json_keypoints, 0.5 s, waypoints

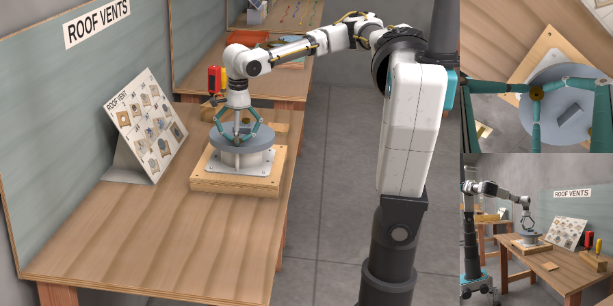R 455 -452 131, 1 -1 -100, 18 -98 1, 27, tips 0 -20 166, 17 10 167, -17 10 167. Base. Camera 134 1033 850, 20 -88 -43, -97 -23 0
{"arm": {"points": [453.8, -451.5, 251.1, 450.8, -429.4, 130.9, 459.1, -475.4, 131.3], "thumb": [0.0, -19.7, 165.6], "index": [17.2, 10.2, 166.5], "middle": [-16.9, 10.1, 166.7]}, "base": [0.0, 0.0, 0.000]}

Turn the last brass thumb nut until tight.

{"arm": {"points": [453.8, -451.5, 250.2, 428.9, -448.5, 130.0, 480.3, -456.9, 130.4], "thumb": [0.0, -22.3, 165.8], "index": [19.7, 11.3, 167.1], "middle": [-19.7, 11.5, 167.2]}, "base": [-0.1, -0.1, 0.000]}
